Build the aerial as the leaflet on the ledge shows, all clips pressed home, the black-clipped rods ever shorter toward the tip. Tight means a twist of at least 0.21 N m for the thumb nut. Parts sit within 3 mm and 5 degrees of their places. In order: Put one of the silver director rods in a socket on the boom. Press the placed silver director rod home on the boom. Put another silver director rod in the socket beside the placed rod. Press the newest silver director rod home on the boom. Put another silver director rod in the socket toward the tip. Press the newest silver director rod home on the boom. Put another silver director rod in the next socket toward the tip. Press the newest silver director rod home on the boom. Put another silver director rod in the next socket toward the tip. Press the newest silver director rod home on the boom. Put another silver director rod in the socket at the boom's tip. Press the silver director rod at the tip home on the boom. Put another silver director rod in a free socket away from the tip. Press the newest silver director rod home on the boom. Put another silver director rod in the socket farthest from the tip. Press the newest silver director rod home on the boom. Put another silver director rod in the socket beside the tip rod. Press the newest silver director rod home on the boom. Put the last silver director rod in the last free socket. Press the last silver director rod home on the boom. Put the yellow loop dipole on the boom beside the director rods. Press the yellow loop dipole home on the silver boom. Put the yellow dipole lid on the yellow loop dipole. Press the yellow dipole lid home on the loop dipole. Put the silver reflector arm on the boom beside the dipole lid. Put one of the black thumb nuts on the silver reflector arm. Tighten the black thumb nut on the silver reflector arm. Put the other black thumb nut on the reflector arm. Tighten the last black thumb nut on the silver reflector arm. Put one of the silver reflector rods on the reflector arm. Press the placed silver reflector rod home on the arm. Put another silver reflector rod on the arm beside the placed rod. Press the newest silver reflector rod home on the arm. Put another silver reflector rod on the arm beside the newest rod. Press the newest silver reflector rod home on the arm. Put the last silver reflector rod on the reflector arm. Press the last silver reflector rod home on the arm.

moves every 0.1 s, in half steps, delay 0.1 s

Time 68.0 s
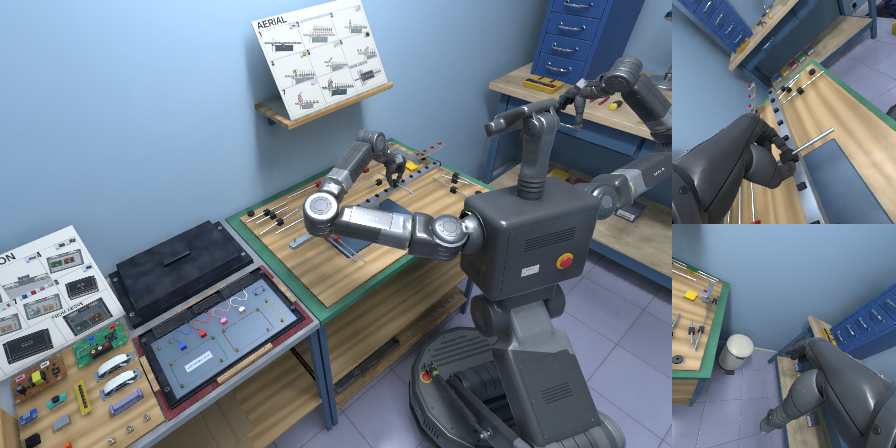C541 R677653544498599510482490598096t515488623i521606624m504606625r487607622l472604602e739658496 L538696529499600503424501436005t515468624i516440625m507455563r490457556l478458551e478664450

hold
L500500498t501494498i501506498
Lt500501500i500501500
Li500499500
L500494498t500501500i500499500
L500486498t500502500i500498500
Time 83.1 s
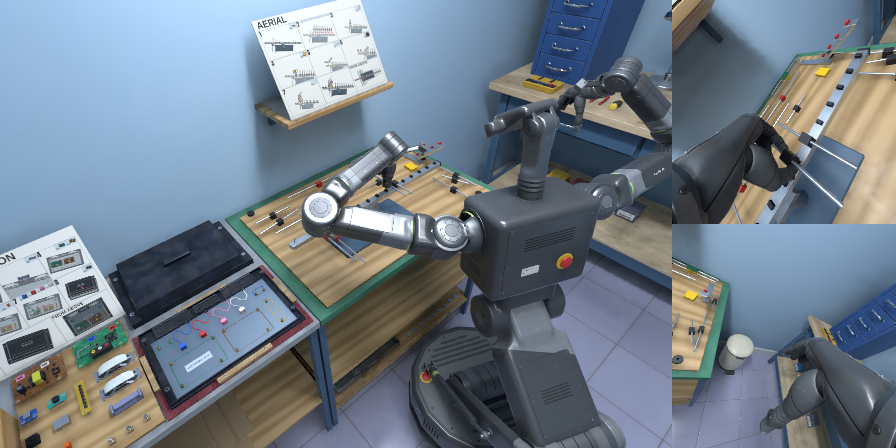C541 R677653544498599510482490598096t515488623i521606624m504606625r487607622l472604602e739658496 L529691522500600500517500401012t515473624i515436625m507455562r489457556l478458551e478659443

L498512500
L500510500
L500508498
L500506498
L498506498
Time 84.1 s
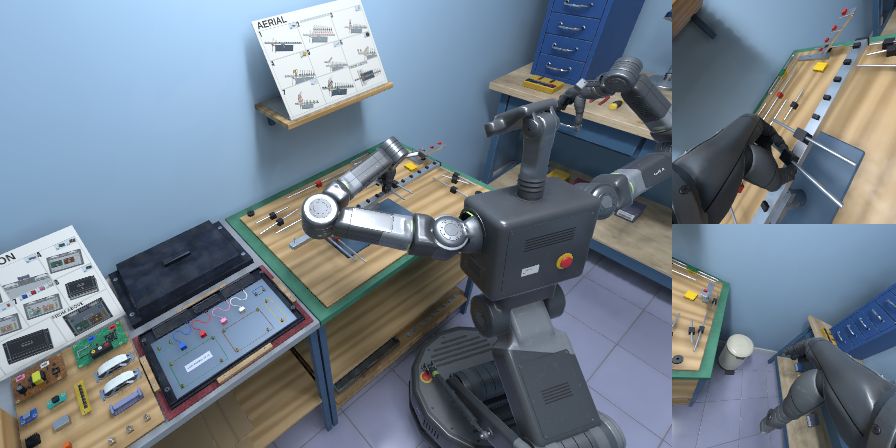C541 R677653544498599510482490598096t515488623i521606624m504606625r487607622l472604602e739658496 L529696522498600499516499401012t515473624i515436625m507455562r489457556l478458551e478660444

L498500498t501490498i501509498
Lt500497499i500503499
Lt500501500i500499500
L500496500t500501500i500499500
L500488500t500502500i500499500
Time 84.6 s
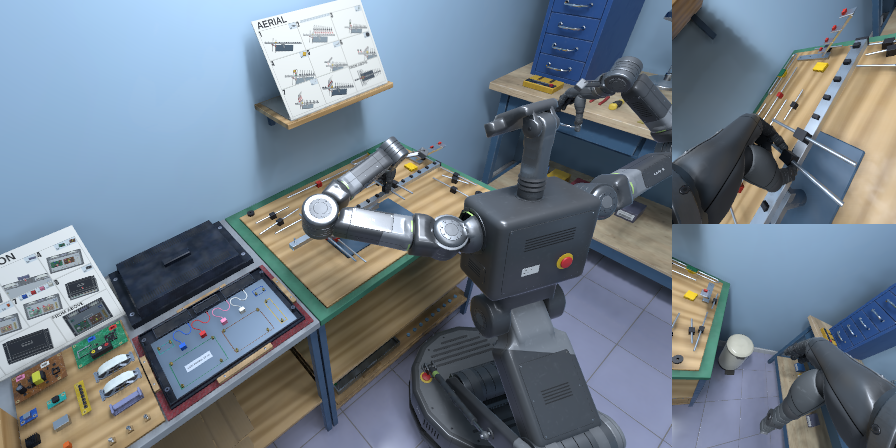C541 R677653544498599510482490598096t515488623i521606624m504606625r487607622l472604602e739658496 L529696522498600499516499401014t515474624i515434625m507455562r489457556l478458551e478660443

L498480500t500502500i500498500
L498476500t500505500i500494500m500501502r500501501l500501501
L498478504t500502500i500497500m500501505r500502503
L498486512502500498500t500499500m500501506r500502506l501502505
L497496520t500498500m500500506l501501504
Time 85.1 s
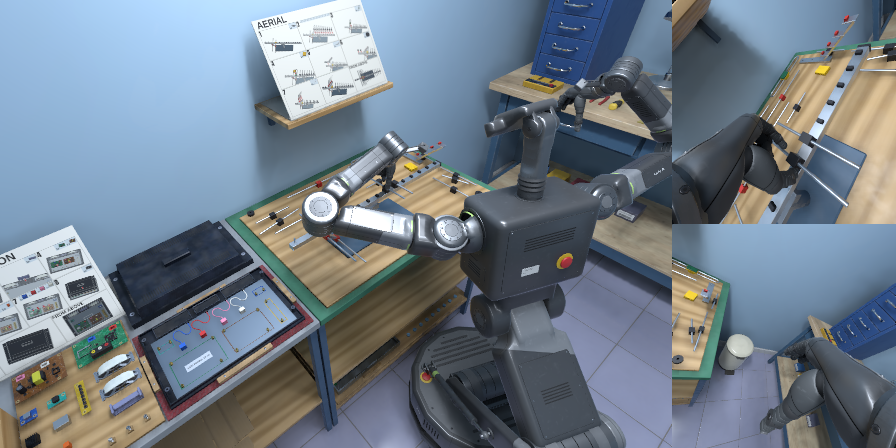C541 R677653544498599510482490598096t515488623i521606624m504606625r487607622l472604602e739658496 L529691523498600499516500401020t515478624i515430625m507456566r490459558l478459552e478659444

L495500522500500498500m500500506
L495502520500500498500m499500505r500500502l500500502
L498502512m499500502r500500502
L500506502m500500502l500500502
L500510498r500500502
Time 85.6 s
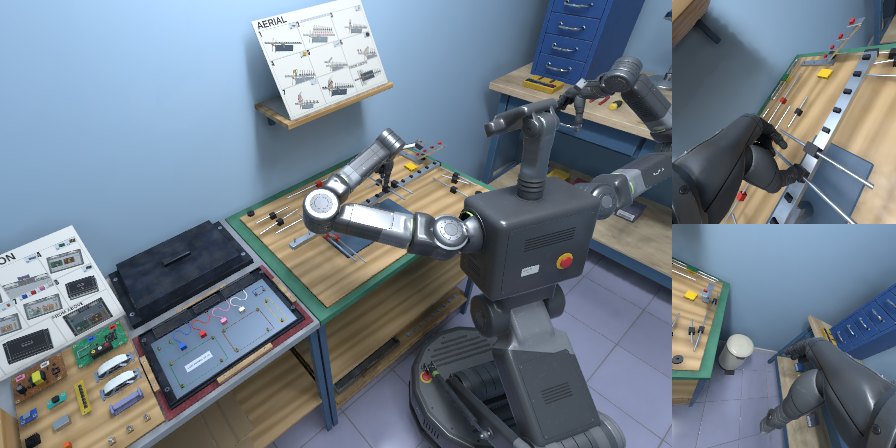C541 R677653544498599510482490598096t515488623i521606624m504606625r487607622l472604602e739658496 L528692528500600500516500401018t515476624i515430625m506457573r490460563l478460557e478659447

L498516500r500500502l501500502
L498522502r500500502
L496530502
L494536500t500500501
L492540496
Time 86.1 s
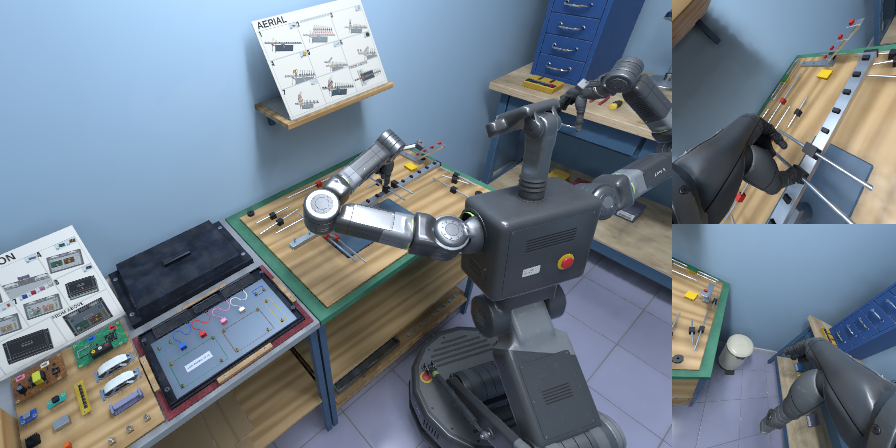C541 R678653544498599510482490598096t515488623i521606624m504606625r487607622l472604602e739658496 L528692528500600500516500401019t514477624i515430625m507457574r490460566l479460559e478659447

L496540498t501499501
L502540504
L498540508t501501502
L490540510t503500502
L488540506t504499502
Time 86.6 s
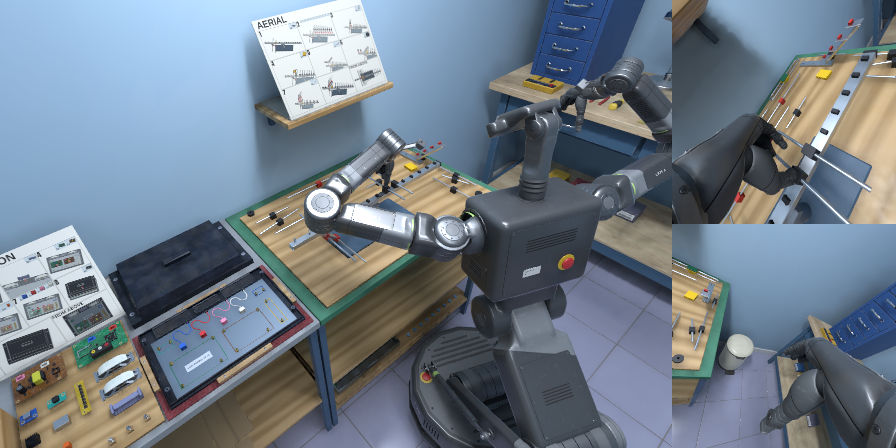C541 R678653544498599510482490598096t515488623i521606624m504606625r487607622l472604602e739658496 L529692529501600499516499401020t512478624i515430625m507457574r490460566l479460559e479659448

Lt504496501
hold
Lt504493500
L494540498
L498528494t504492500e497504486
L500514488t503491500
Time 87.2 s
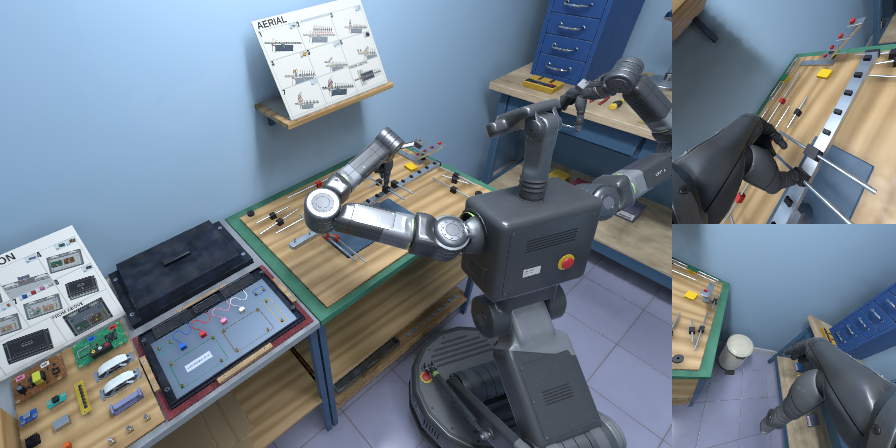C541 R678653544498599510482490598096t515488623i521606624m504606625r487607622l472604602e739658496 L528692529501600498516498401021t515480625i515430625m507457574r490460566l479460559e479659449

L500496490
L496480496t502494500i500503500
L478468505504496502500t499496499
L458468510502492500500t499493498i501508499m500500498r500500499l500500499
L435490516502488500500t499501500i500502500m499500500r501500500l500501501
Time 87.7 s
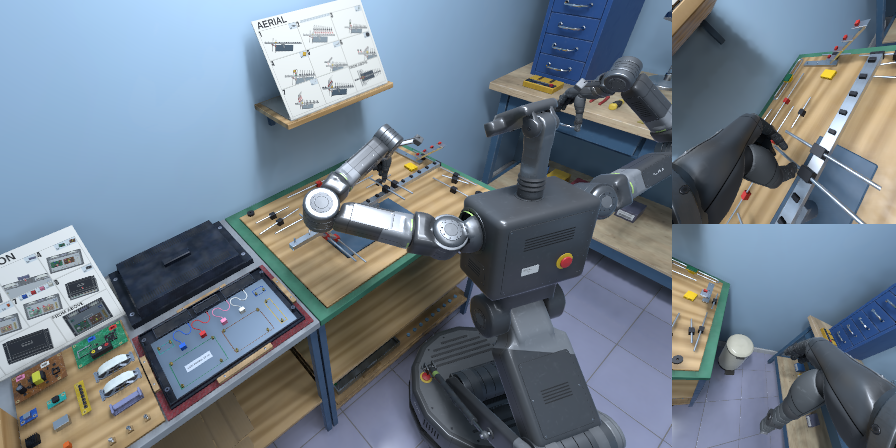C541 R677653544498599510482490598096t515488623i521606624m504606625r487607622l472604602e739658496 L525688529500600499518499402010t516470624i515433625m507457574r490460566l479460559e479658447

L415512523502484500500t499503500m500500501
L405530532500480500500i499499500r500500501
L405536540500478500500e498514494
L412544543500476502500e500508506
L414548545500474502500e500506512
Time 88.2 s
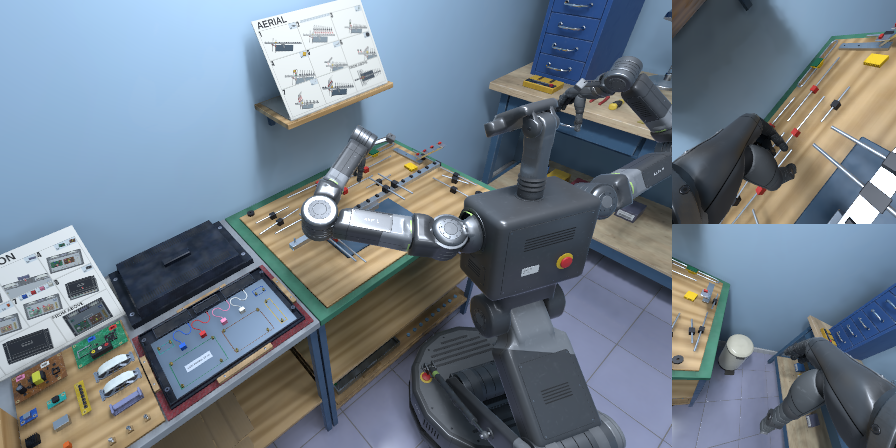C541 R677652544498599510482490598096t515488623i521606624m504606625r487607622l472604602e739658496 L503693537501600499534499406011t515472624i515435625m507457574r490460566l478461560e477662444

L416554545502476502500e501514516
L417556541502478502500e501518518
L419554537500480500500e503514526
L423546537502480500500
L433540533502482502500
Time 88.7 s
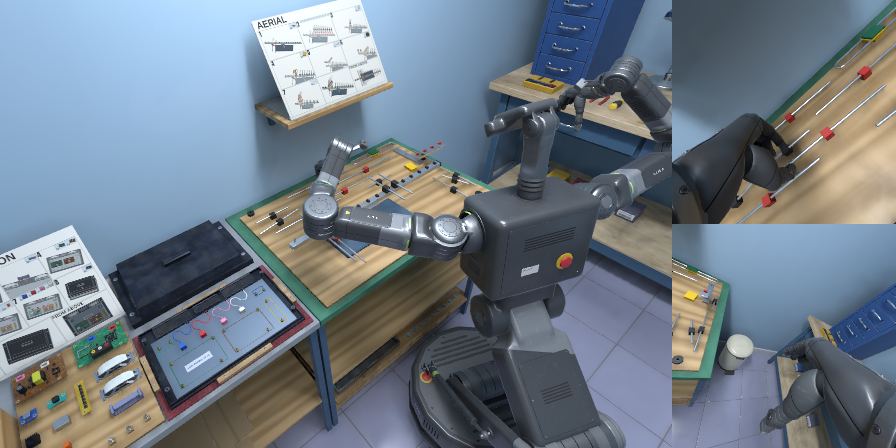C541 R677652544498599510482490598096t515488623i521606624m504606625r487607622l472604602e739658496 L480707548501600499552499415011t515472624i515435625m507457574r490460566l478461560e478665448

L443534526500486502500
L457528522500488500500
L469526515502492500500
L482522509502494502500
L492516502
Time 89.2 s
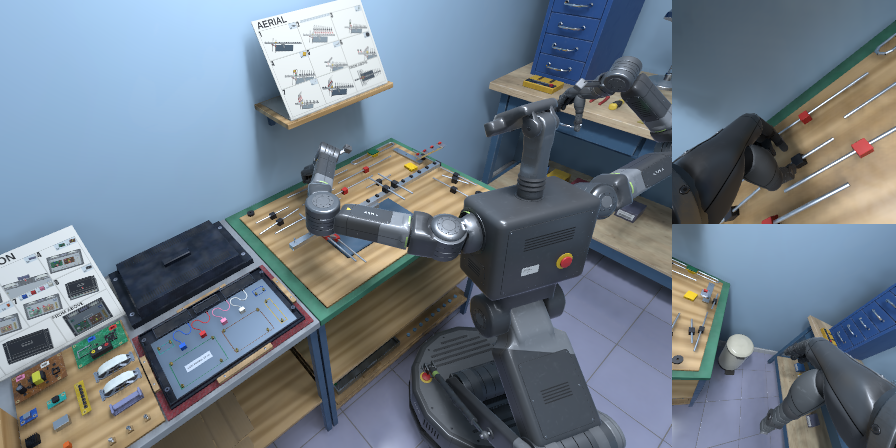C541 R677653544498599510482490598096t515488623i521606624m504606625r487607622l472604602e739658496 L468716554501600500561499421011t515472624i515435625m507457574r490460566l478461560e479667455

L498508500
hold
hold
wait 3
L504496498
hold
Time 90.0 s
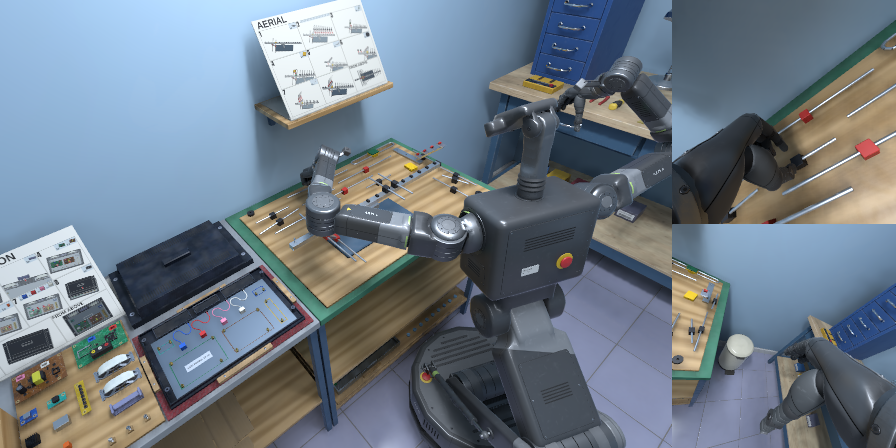C541 R677653544498599510482490598096t515488623i521606624m504606625r487607622l472604602e739658496 L467718554500600500562500422011t515472624i515435625m507457574r490460566l478461560e479668455

hold
hold
L500508498t500502500i500499500
L502518496500502498500
L502526496
L500524498i500499500
